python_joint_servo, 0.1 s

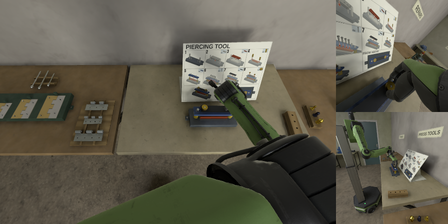R joints -4 38 105 -99 89, 385 -459 121, 0 -2 -100, 8 -100 2, 20, tips 14 29 124, 23 64 126, 6 63 124, -10 40 60. Torso joints 873. Base. Camera 113 -25 762, 48 -19 -86, -37 -93 0
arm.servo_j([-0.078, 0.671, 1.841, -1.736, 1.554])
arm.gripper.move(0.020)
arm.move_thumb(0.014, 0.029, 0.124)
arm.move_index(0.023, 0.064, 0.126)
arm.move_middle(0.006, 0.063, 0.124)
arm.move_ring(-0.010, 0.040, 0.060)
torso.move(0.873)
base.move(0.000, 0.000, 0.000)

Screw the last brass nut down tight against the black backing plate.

arm.servo_j([-0.023, 0.648, 1.795, -1.822, 1.647])
arm.gripper.move(0.005)
arm.move_thumb(0.017, 0.048, 0.119)
arm.move_index(0.022, 0.054, 0.123)
arm.move_middle(0.005, 0.056, 0.122)
arm.move_ring(-0.010, 0.041, 0.058)
